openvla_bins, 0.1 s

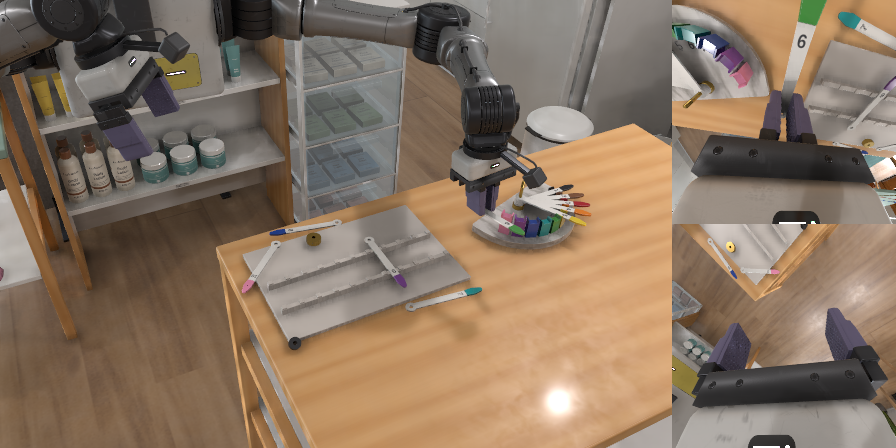R -241 -127 835, 34 74 58, -14 65 -75, 94. L 245 -36 1091, 7 81 59, -89 32 -33, 11. Base. Camera 768, 0 -77 -64

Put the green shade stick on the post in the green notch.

128 128 128 128 128 128 255 145 119 136 136 119 130 0 128 128 128
